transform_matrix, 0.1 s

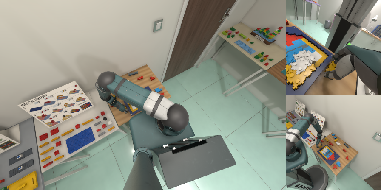R 331 235 50, 12 -27 -95, -91 -40 0, 39, tips 17 17 125, 21 71 125, 4 70 126. Base. Camera -2 157 994, 40 -11 -91, -27 -96 0
matrix: 0.385 -0.915 0.123 0.331 -0.874 -0.404 -0.271 0.235 0.298 -0.003 -0.955 0.050; gripper: 0.039; thumb: 0.017 0.017 0.125; index: 0.021 0.071 0.125; middle: 0.004 0.070 0.126
base: 0.000 0.000 0.000

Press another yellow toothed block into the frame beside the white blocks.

matrix: 0.319 -0.944 0.079 0.344 -0.907 -0.329 -0.265 0.196 0.276 0.013 -0.961 0.056; gripper: 0.024; thumb: 0.017 0.031 0.123; index: 0.021 0.066 0.125; middle: 0.005 0.062 0.123
